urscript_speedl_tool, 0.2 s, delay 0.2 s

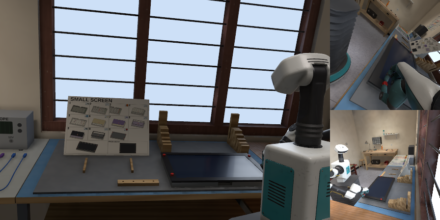R 521 558 1186, -5 100 0, -98 -5 -17, 3, tips 18 34 106, 19 58 108, 7 45 63, -10 43 56, -22 42 51. Base. Camera 1433, 2 25 97, 100 -8 0

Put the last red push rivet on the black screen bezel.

speedl(in_tool([-0.001, 0.005, 0.001, 0.00, 0.00, 0.00]), a=5)
rq_move(255)
set_thumb([0.000, 0.000, 0.000])
set_index([0.000, 0.000, 0.000])
set_middle([0.000, 0.000, 0.000])
set_ring([0.000, 0.000, 0.000])
set_little([0.000, 0.000, 0.000])
set_base([0.000, 0.000, 0.00])
